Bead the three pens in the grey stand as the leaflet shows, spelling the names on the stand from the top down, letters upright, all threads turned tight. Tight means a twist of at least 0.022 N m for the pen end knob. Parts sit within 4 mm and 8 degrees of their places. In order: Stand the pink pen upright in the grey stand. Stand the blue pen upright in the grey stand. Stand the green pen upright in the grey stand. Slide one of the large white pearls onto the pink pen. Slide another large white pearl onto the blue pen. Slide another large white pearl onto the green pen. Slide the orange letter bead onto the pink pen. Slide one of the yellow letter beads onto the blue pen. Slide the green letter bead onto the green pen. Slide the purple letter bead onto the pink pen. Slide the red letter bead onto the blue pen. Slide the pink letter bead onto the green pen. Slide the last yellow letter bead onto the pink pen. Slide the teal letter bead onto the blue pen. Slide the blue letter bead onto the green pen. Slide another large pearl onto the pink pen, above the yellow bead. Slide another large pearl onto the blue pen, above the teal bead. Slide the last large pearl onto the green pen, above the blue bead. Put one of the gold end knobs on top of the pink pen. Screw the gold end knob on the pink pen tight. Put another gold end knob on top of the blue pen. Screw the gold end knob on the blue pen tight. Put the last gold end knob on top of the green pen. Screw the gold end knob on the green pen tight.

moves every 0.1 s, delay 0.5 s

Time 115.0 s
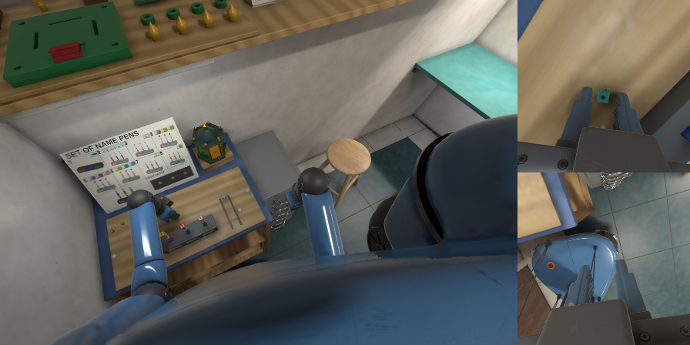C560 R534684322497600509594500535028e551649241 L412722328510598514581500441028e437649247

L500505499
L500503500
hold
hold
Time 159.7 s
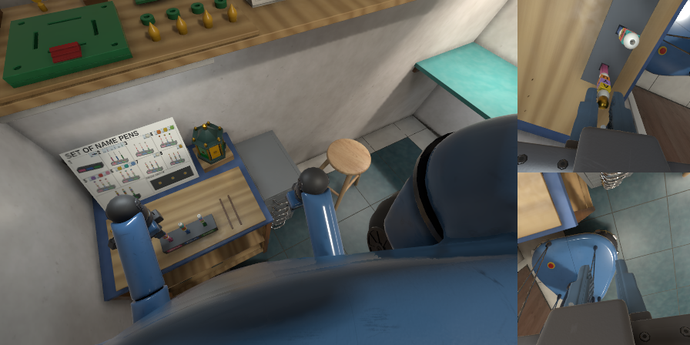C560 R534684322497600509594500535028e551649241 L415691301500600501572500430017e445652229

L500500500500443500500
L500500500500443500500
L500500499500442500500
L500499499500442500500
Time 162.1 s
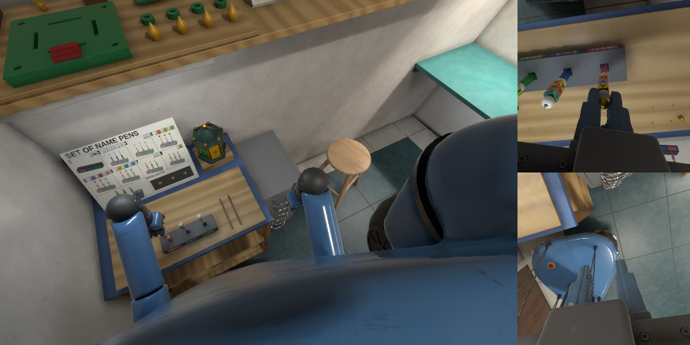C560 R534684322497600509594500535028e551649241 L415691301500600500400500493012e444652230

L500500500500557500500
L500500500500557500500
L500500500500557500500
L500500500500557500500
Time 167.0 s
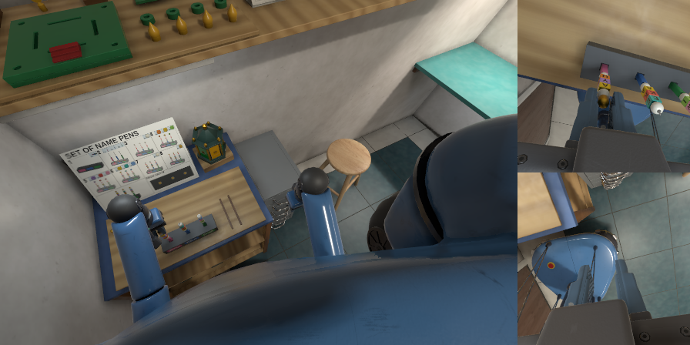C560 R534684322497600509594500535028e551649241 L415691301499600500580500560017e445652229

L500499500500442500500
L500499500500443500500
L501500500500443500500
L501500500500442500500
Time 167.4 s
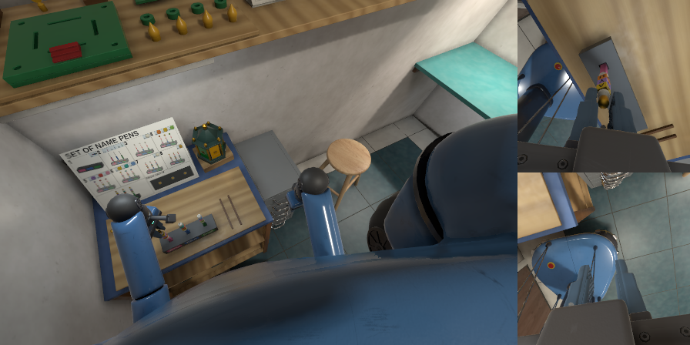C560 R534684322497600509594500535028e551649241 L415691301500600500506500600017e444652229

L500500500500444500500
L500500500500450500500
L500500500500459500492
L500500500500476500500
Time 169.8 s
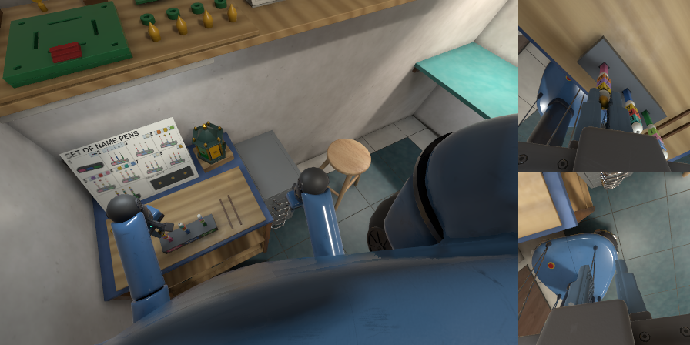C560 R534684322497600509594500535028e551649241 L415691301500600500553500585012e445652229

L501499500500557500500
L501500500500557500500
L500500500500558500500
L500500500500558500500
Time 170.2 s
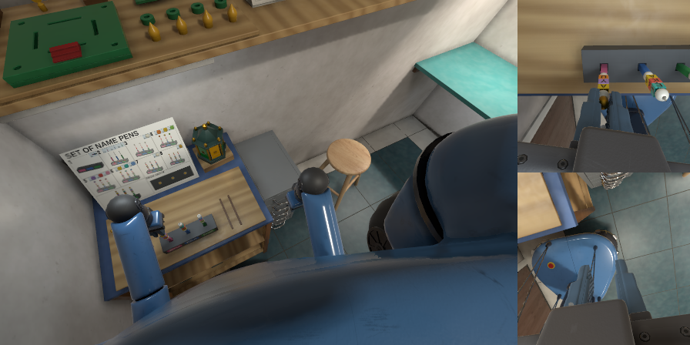C560 R534684322497600509594500535028e551649241 L415691301500600500599500515012e445652229

L500499500500557500500
L500499500500557500500
L500500500500557500500
L500500500500557500500
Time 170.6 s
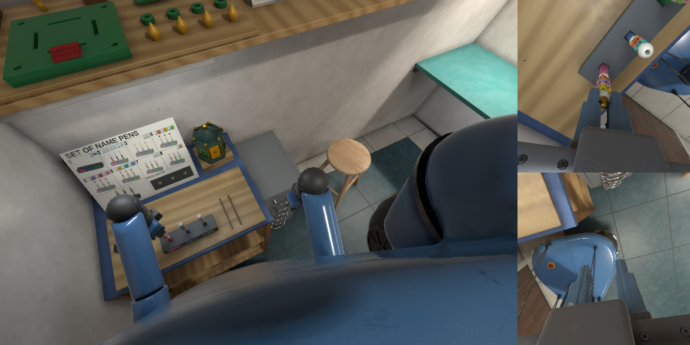C560 R534684322497600509594500535028e551649241 L415691301500600500574500433012e445652229

L500500500500556500500
L500500500500550500500
L501500500500541500505
L501499500501524500500
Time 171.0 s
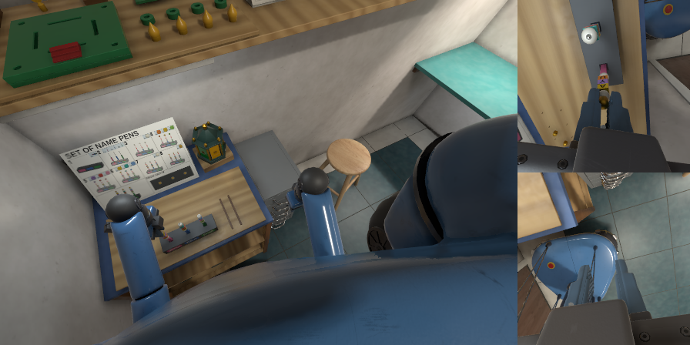C560 R534684322497600509594500535028e551649241 L415691301500600500497500400012e445652229

L500499499
L500500499500501499500
L500500500
L500500500500500500500
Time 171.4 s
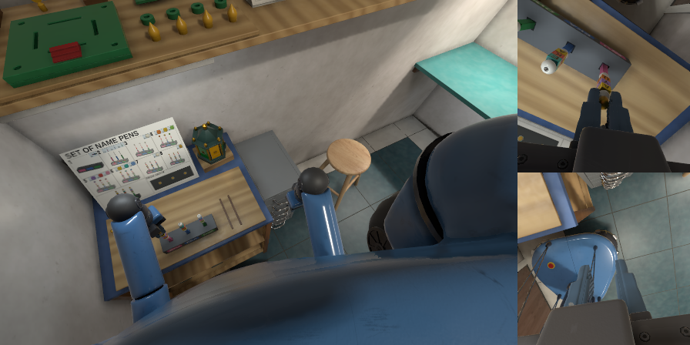C560 R534684322497600509594500535028e551649241 L415691301500600499427500432012e444652230

L500500500
hold
hold
L500499500500483500500
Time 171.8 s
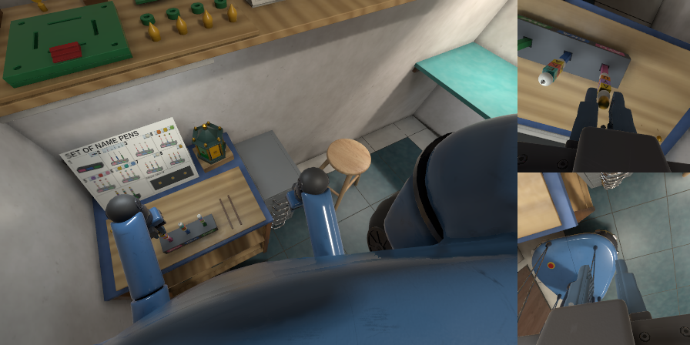C560 R534684322497600509594500535028e551649241 L415691301501600500418500443017e445652229

L500499500500465500500
L500500500500453500500
L500500500500446500500
L500500500500443500500
L500500500500442500500
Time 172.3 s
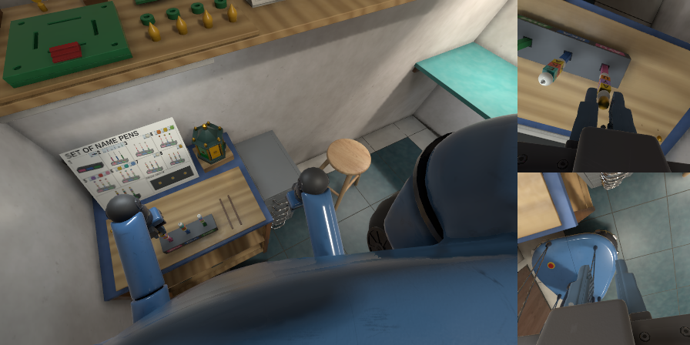C560 R534684322497600509594500535028e551649241 L415691301501600500420500440017e445652229

L500500500500442500500
L500500500500443500500
L500499500500443500500
L500499500500443500500
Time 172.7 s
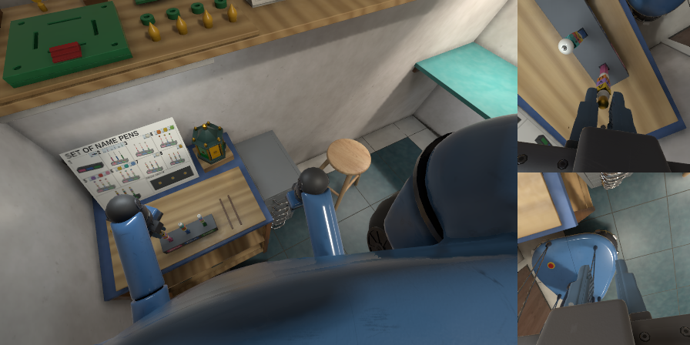C560 R534684322497600509594500535028e551649241 L415691301500600500481500402017e445652229

L500500500500442500500
L500500500500442499500
L500500500500443499500
L500500500500443500500
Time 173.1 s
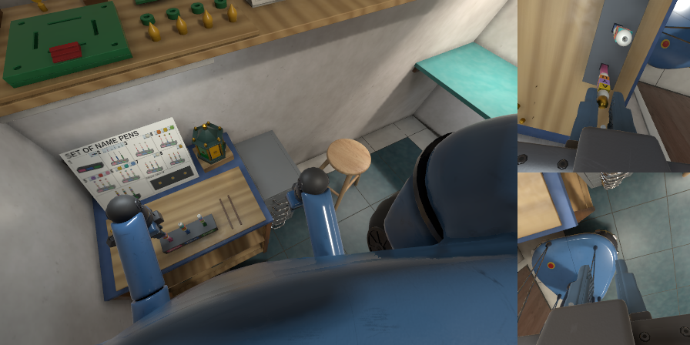C560 R534684322497600509594500535028e551649241 L415691301500600501563501422017e445652229

L500500500500442500500
L500499500500442500500
L500499500500443500500
L500500500500443500500
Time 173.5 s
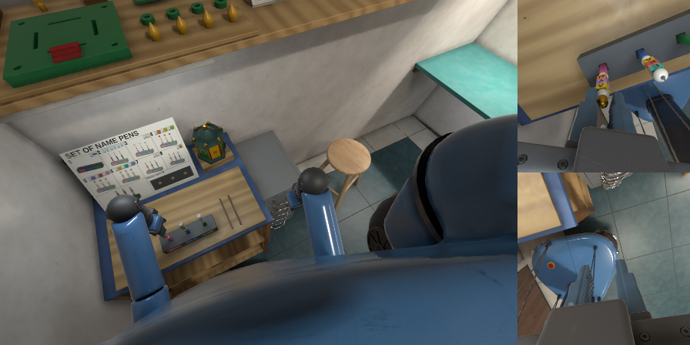C560 R534684322497600509594500535028e551649241 L415691301500600501600500499017e445652229

L500500499500443500500
L500500499500443500500
L500500500500442500500
L500500500500442500500
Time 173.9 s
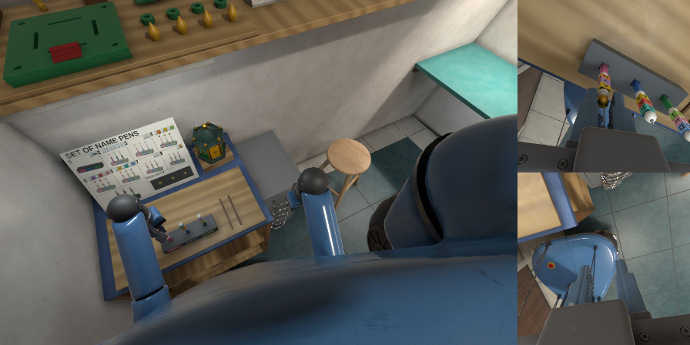C560 R534684322497600509594500535028e551649241 L415691301499600500565500576017e445652229

L500500500500443500500
L500500500500443500500
L500499500500442500500
L500499500500443500500
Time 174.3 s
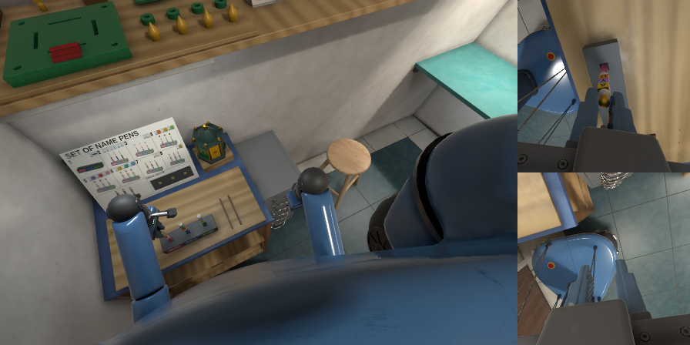C560 R534684322497600509594500535028e551649241 L415691301499600500484500599017e445652229

L500500500501450500500
L500500500500460500493
L500500499500476500500
L500500500
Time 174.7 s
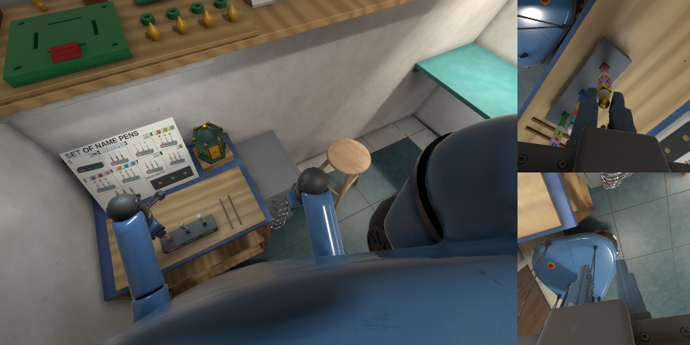C560 R534684322497600509594500535028e551649241 L415691301500600499414500551017e444652230

hold
L500499500500500500497
hold
L500500500500503500497
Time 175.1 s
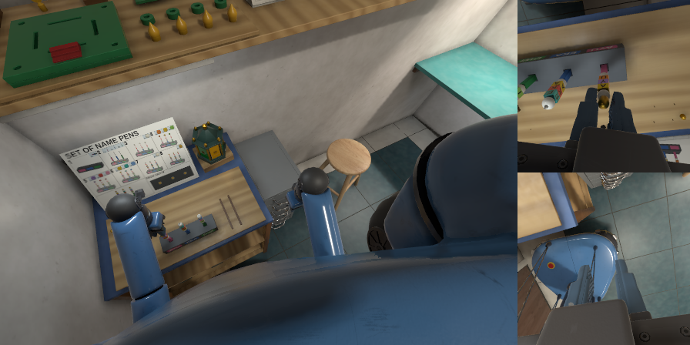C560 R534684322497600509594500535028e551649241 L415691301500600499401500485017e444652230

L501500500500518500500
L501500500500534500500
L500500500500546500500
L500500500500553500500
L500499500500556500500
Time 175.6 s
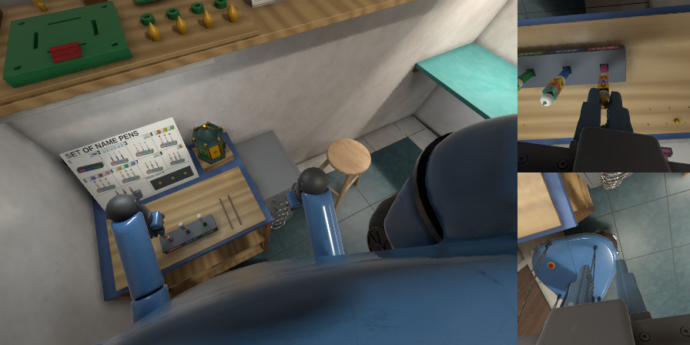C560 R534684322497600509594500535028e551649241 L415691301500600500402500481012e445652229

L500499500500558500500
L500500500500558500500
L500500500500557500500
L500500500500557500500
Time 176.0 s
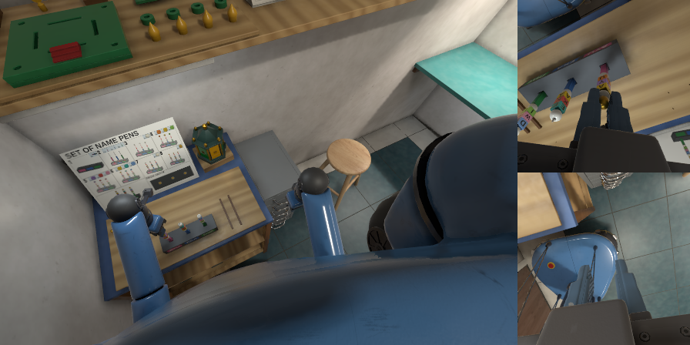C560 R534684322497600509594500535028e551649241 L415691301500600500404500527012e445652229

L500499500500558500500
L500499500500558500500
L500500500500557500500
L500500500500557500500
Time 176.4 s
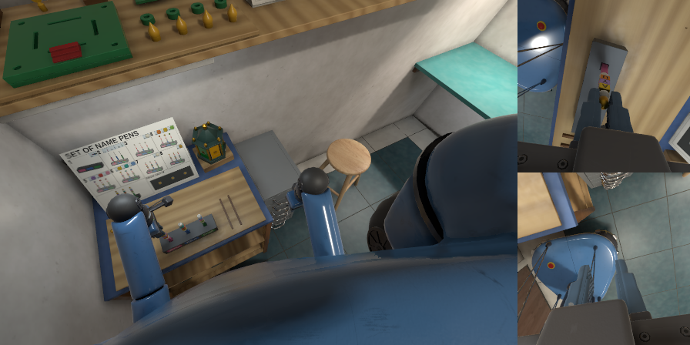C560 R534684322497600509594500535028e551649241 L415691301500600500458500591012e445652229

L500500500500557500500
L500500500500557500500
L500500500500557500500
L500499500500558500500
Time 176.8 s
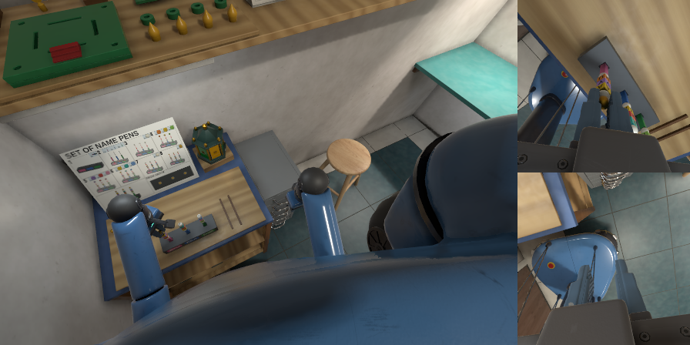C560 R534684322497600509594500535028e551649241 L415691301499600500543500590012e445652229

L500499500500558500500
L500500500500557500500
L501500500500557500500
L501500500500558500500
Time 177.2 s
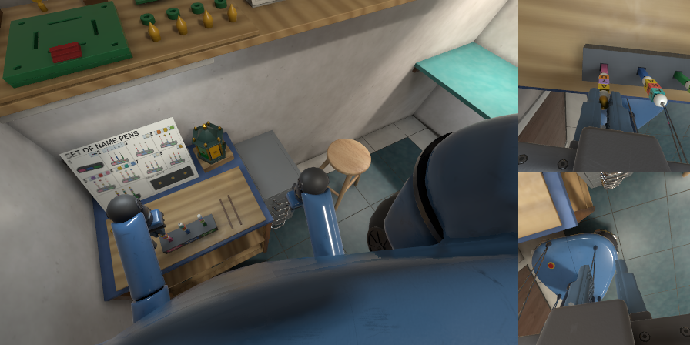C560 R534684322497600509594500535028e551649241 L415691301500600500597500525012e445652229

L500499500500558500500
L500499500500557500500
L500500500500557500500
L500500500500557500500
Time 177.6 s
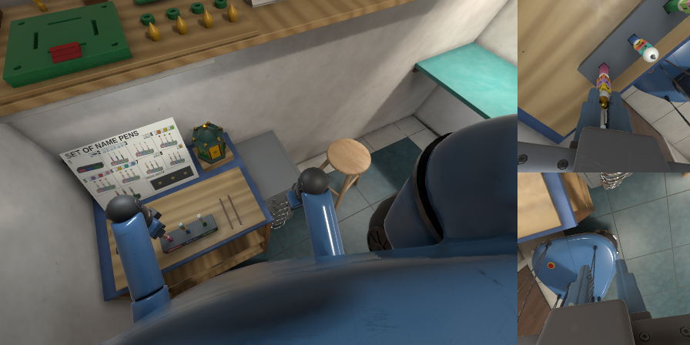C560 R534684322497600509594500535028e551649241 L415691301500600500581500442012e445652229

L500500500500557500500
L500499500500550500500
L500499500500541500505
L500500500500524500500
